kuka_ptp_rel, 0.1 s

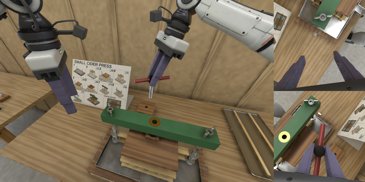R joints 102 22 -78 69 111 -97 -51, 522 -57 1064, -7 33 -94, 98 22 1, 27. L joints 130 45 -109 103 -61 94 -13, 420 210 1054, -1 -1 -100, -93 -37 1, 78. Torso joints 315. Base. Head 0 38. Camera 157 0 1297, 79 0 -62, 0 -100 0

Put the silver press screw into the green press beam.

R: PTP_REL {A1 -0.15, A2 1.74, A3 1.44, A4 5.08, A5 1.13, A6 -0.84, A7 0.28}
R: GRIP(0.0)
L: PTP_REL {A1 -0.18, A2 0.08, A3 -0.11, A4 0.27, A5 -0.20, A6 -0.28, A7 0.10}
SET_torso({t1 2.4})
